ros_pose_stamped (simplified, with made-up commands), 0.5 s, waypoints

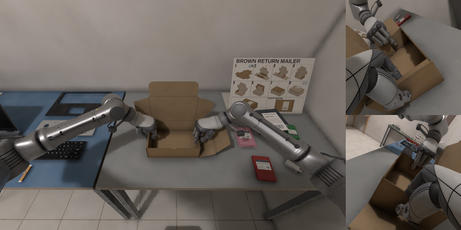R 541 -115 42, -11 28 -96, 3 96 27, 0, tips 17 41 133, 19 56 136, 7 48 67, -11 47 60. L 556 106 50, 2 -6 -100, 1 100 -6, 0, tips 17 -39 133, 18 -59 132, 8 -49 64, -11 -47 60. Base. Head 0 47. Camera 130 -2 660, 68 0 -73, 0 -100 0
right_pose: {position: {x: 0.5411, y: -0.1152, z: 0.0424}, orientation: {x: -0.006, y: -0.989, z: -0.139, w: 0.055}}
right_gripper: {position: 0.0000}
right_thumb: {thumb_x: 0.0171, thumb_y: 0.0414, thumb_z: 0.1335}
right_index: {index_x: 0.0186, index_y: 0.0561, index_z: 0.1358}
right_middle: {middle_x: 0.0071, middle_y: 0.0484, middle_z: 0.0675}
right_ring: {ring_x: -0.0107, ring_y: 0.0470, ring_z: 0.0599}
left_pose: {position: {x: 0.5559, y: 0.1065, z: 0.0504}, orientation: {x: 0.006, y: 0.999, z: -0.029, w: 0.011}}
left_gripper: {position: 0.0000}
left_thumb: {thumb_x: 0.0168, thumb_y: -0.0389, thumb_z: 0.1328}
left_index: {index_x: 0.0182, index_y: -0.0588, index_z: 0.1324}
left_middle: {middle_x: 0.0075, middle_y: -0.0490, middle_z: 0.0638}
left_ring: {ring_x: -0.0108, ring_y: -0.0468, ring_z: 0.0605}
base: {forward: 0.0000, left: 0.0000, turn_left: 0.000}
head: {pan: -0.001, tilt: 0.819}

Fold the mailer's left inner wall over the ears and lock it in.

right_pose: {position: {x: 0.5415, y: -0.1142, z: 0.0448}, orientation: {x: -0.007, y: -0.988, z: -0.139, w: 0.060}}
right_gripper: {position: 0.0021}
right_thumb: {thumb_x: 0.0163, thumb_y: 0.0343, thumb_z: 0.1337}
right_index: {index_x: 0.0173, index_y: 0.0636, index_z: 0.1346}
right_middle: {middle_x: 0.0071, middle_y: 0.0484, middle_z: 0.0684}
right_ring: {ring_x: -0.0107, ring_y: 0.0462, ring_z: 0.0605}
left_pose: {position: {x: 0.5558, y: 0.1103, z: 0.0543}, orientation: {x: 0.003, y: 0.996, z: -0.089, w: -0.001}}
left_thumb: {thumb_x: 0.0188, thumb_y: -0.0631, thumb_z: 0.1240}
left_index: {index_x: 0.0209, index_y: -0.0422, index_z: 0.1256}
left_middle: {middle_x: 0.0074, middle_y: -0.0484, middle_z: 0.0677}
left_ring: {ring_x: -0.0108, ring_y: -0.0467, ring_z: 0.0609}
